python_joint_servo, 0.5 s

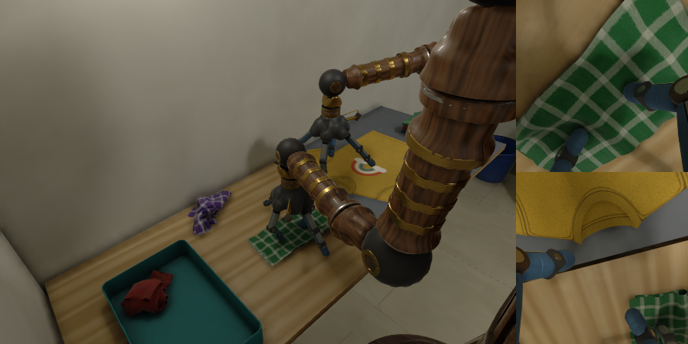R joints 47 53 -105 95 50 -81 -63, 606 -149 124, 1 0 -100, -49 87 0, 90, tips 0 -55 179, 146 0 158, 0 55 179, -145 0 158. L joints 3 2 -21 91 1 -92 -76, 529 96 18, 0 -1 -100, 7 100 -1, 66, tips 0 47 178, 146 0 158, 0 -38 179, -142 0 161. Torso joints 597. Base. Camera -43 625 778, 67 -48 -57, -63 -78 -8
right.servo_j([0.813, 0.919, -1.827, 1.661, 0.880, -1.417, -1.097])
right.gripper.move(0.090)
right.move_thumb(0.000, -0.055, 0.179)
right.move_index(0.146, 0.000, 0.158)
right.move_middle(0.000, 0.055, 0.179)
right.move_ring(-0.145, 0.000, 0.158)
left.servo_j([0.048, 0.028, -0.367, 1.582, 0.015, -1.600, -1.325])
left.gripper.move(0.066)
left.move_thumb(0.000, 0.047, 0.178)
left.move_index(0.146, 0.000, 0.158)
left.move_middle(0.000, -0.038, 0.179)
left.move_ring(-0.142, 0.000, 0.161)
torso.move(0.597)
base.move(0.000, 0.000, 0.000)

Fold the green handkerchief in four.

right.move_index(0.146, 0.000, 0.157)
right.move_middle(0.000, 0.056, 0.179)
right.move_ring(-0.146, 0.000, 0.158)
left.servo_j([0.047, 0.028, -0.368, 1.577, 0.009, -1.597, -1.322])
left.gripper.move(0.059)
left.move_thumb(0.000, 0.048, 0.178)
left.move_index(0.145, 0.000, 0.158)
left.move_middle(0.000, -0.030, 0.179)
left.move_ring(-0.146, 0.000, 0.158)
